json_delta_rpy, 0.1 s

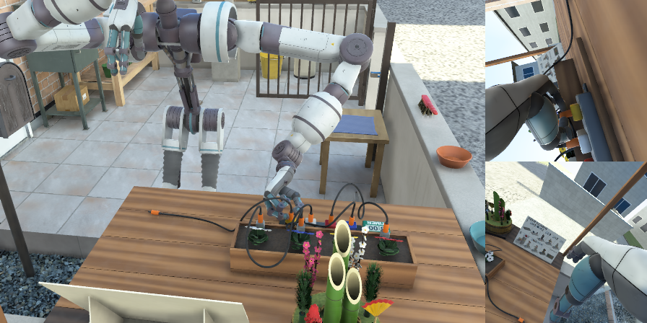R 597 69 567, 1 0 -100, 100 0 1, 119, tips 21 -14 152, 30 130 154, 6 130 155. L 577 523 83, 72 60 -35, -66 74 -8, 5, tips 21 -39 132, 27 -73 136, 9 -56 78. Camera 1709 598 926, -85 -17 -50, -19 98 -2

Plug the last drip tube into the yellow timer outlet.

{"left": {"grip": 0.16, "thumb": {"thumb_x": 0.6, "thumb_y": 2.9, "thumb_z": 0.5}, "index": {"index_x": -0.6, "index_y": -3.2, "index_z": 0.4}, "middle": {"middle_x": 0.0, "middle_y": 0.2, "middle_z": 3.5}}}
